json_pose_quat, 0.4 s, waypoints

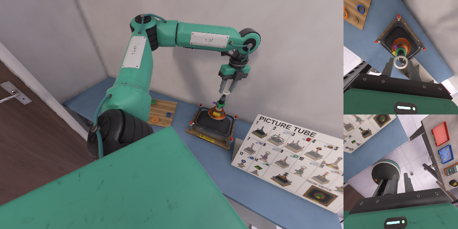R 454 -292 339, 1 0 -100, 17 -99 0, 18. L 568 335 312, 0 0 -100, 92 -39 0, 40. Base. Head 59 47. Camera 96 67 644, 35 59 -73, 86 -52 0
{"right": {"position": [0.454, -0.292, 0.339], "rotation": [0.002, 0.996, 0.086, 0.003], "gripper": 0.018}, "left": {"position": [0.568, 0.335, 0.312], "rotation": [0.002, -0.833, -0.553, 0.002], "gripper": 0.040}, "base": [0.000, 0.000, 0.000], "head": [1.030, 0.819]}

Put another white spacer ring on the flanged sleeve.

{"right": {"rotation": [0.003, 0.997, 0.083, 0.003]}, "left": {"position": [0.569, 0.335, 0.303], "rotation": [0.001, -0.836, -0.549, 0.001], "gripper": 0.030}, "base": [0.000, 0.000, -0.001], "head": [1.027, 0.819]}
